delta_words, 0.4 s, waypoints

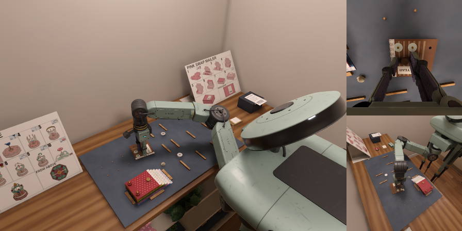R -145 828 831, 0 100 1, -45 -1 89, 30. Base. Camera 1685, 0 60 80, 100 -1 0

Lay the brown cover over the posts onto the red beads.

R left 1 down 4 away 1 tipaway 0 close 11 B500500500
